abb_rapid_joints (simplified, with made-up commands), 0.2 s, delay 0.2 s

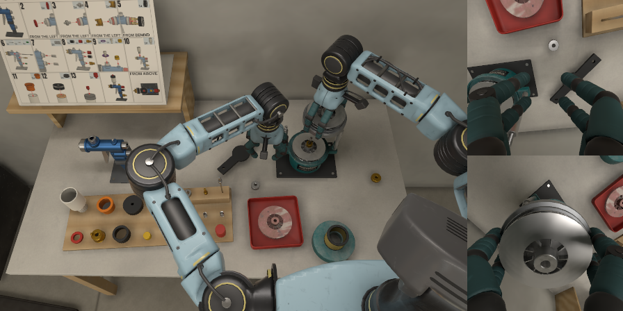R joints 101 1 -93 51 100 -95 -93, 558 0 237, 0 -1 -100, -80 61 -1, 103, tips 19 -60 131, 19 60 131, -19 60 131, -19 -59 132. L joints 101 40 -102 97 -83 84 138, 495 157 167, 2 0 -100, 14 99 0, 38, tips 19 27 131, 19 -27 131, -19 -27 131, -19 27 131. Torso joints 650. Base. Camera -10 200 1032, 49 5 -87, 2 -100 -4
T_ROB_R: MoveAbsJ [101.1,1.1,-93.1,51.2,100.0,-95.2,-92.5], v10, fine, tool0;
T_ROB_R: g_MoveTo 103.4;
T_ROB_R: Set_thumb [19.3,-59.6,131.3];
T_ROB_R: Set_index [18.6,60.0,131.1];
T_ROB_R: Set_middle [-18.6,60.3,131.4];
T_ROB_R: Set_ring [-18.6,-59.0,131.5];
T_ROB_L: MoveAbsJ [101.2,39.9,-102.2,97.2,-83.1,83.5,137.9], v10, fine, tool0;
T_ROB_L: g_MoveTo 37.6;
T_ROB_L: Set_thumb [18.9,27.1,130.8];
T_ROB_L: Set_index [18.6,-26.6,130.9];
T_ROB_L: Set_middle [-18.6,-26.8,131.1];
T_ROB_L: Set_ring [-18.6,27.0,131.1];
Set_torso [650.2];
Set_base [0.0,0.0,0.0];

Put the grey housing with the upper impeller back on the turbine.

T_ROB_R: MoveAbsJ [94.3,-1.3,-95.8,51.8,96.8,-87.9,-89.1], v200, fine, tool0;
T_ROB_R: g_MoveTo 88.4;
T_ROB_R: Set_thumb [18.2,-37.0,134.3];
T_ROB_R: Set_index [18.6,24.8,133.0];
T_ROB_R: Set_middle [-18.6,24.4,134.1];
T_ROB_R: Set_ring [-18.6,-26.1,133.5];
T_ROB_L: MoveAbsJ [91.7,43.9,-108.3,99.3,-91.9,72.9,145.6], v300, fine, tool0;
T_ROB_L: g_MoveTo 37.9;
T_ROB_L: Set_thumb [18.9,27.3,131.1];
T_ROB_L: Set_index [18.6,-26.7,130.8];
T_ROB_L: Set_middle [-18.6,-26.7,131.1];
T_ROB_L: Set_ring [-18.6,26.2,131.4];
Set_base [-0.1,0.0,0.0];
